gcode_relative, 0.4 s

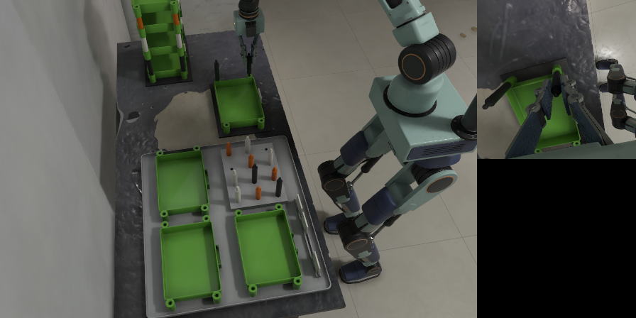R 431 -393 126, -1 -1 -100, -100 -1 1, 15. Base. Camera 653 800 1128, -9 -60 -80, -99 16 -1

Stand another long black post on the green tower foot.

G91 G1 X0.0 Y-0.4 Z-9.3 A0.0 B0.0 C0.0 S0.0
